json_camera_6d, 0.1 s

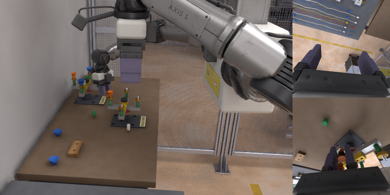R -203 -27 1559, 9 95 29, 66 -27 70, 20. L -32 -61 648, -4 92 40, -4 -40 92, 94. Base. Camera 1592, 4 -92 -40
{"right": {"position": [-0.203, -0.027, 1.559], "rotation": [-0.745, -0.129, 0.654, 0.661, -0.270, 0.700], "gripper": 0.020}, "left": {"position": [-0.032, -0.061, 0.648], "rotation": [-0.999, -0.018, -0.048, -0.037, -0.401, 0.915], "gripper": 0.094}, "base": [0.000, 0.000, 0.000]}

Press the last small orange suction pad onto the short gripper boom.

{"right": {"position": [-0.179, -0.067, 1.532], "rotation": [-0.818, -0.089, 0.569, 0.565, -0.310, 0.765], "gripper": 0.000}, "left": {"position": [-0.032, -0.060, 0.648], "rotation": [-0.999, -0.018, -0.048, -0.037, -0.401, 0.915], "gripper": 0.094}, "base": [0.000, 0.000, 0.000]}
